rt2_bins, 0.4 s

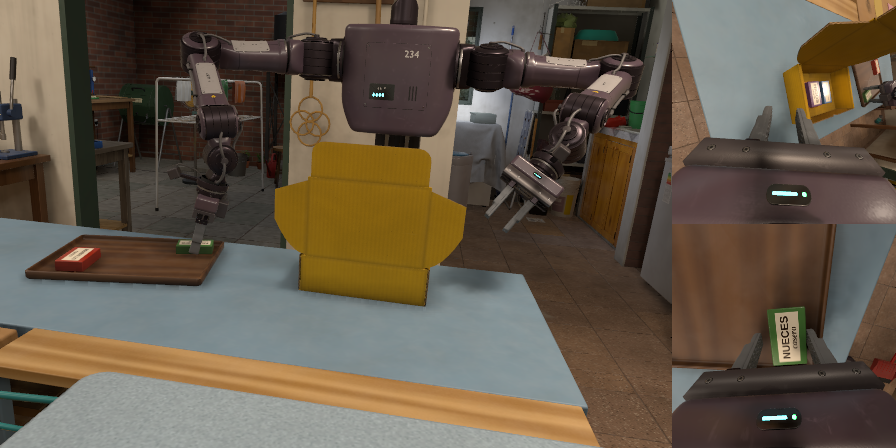R 438 -399 826, 9 -24 -97, -94 -34 0, 63. L 461 253 959, 39 -57 -72, -27 -82 50, 33. Base. Camera 1495 118 1200, -95 -18 -26, -20 98 6

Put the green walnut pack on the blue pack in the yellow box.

0 128 128 128 128 129 128 127 128 128 128 128 128 128 177 128 128 128
